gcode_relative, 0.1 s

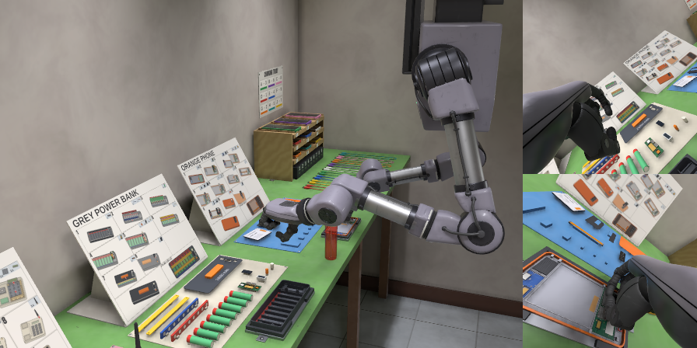R 307 -352 10, 0 0 -100, 96 -27 0, 0, tips 16 39 108, 21 51 109, 5 43 74, -11 40 66, -27 38 60. L 428 230 203, 45 -21 -87, -79 36 -50, 10, tips 16 -29 108, 22 -64 110, 5 -43 74, -11 -40 66, -27 -37 59. Base. Camera 144 1484 758, 23 -93 -30, -97 -23 -2

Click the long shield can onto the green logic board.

T2 G91 G1 X0.0 Y0.0 Z0.0 A0.0 B0.0 C0.0 S10.6
